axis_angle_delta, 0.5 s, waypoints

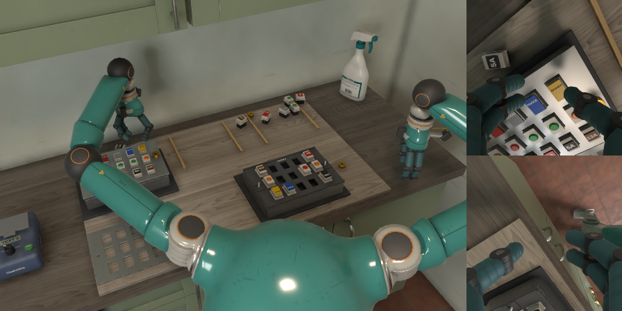R 389 -308 1061, 0 0 -100, -100 -1 0, 45, tips 0 -31 145, 12 30 146, -12 31 147. L 506 486 1027, 0 0 -100, -15 -99 0, 41, tips 0 30 145, 12 -29 147, -12 -28 147. Base. Camera -520 34 1880, 74 10 -66, 11 -99 -3

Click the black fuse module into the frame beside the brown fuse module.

right position: 0.1 0.0 0.0; gripper: 4.5; thumb: 0.0 0.0 0.0; index: 0.0 0.0 0.0; middle: 0.0 0.0 0.0
left position: 2.6 7.1 -2.2; rotation: 0.02 -0.01 1.00 8.6; gripper: 4.1; thumb: 0.0 -0.1 0.0; index: 0.0 0.1 0.0; middle: 0.0 0.0 0.0
base: 0.0 0.0 0.0
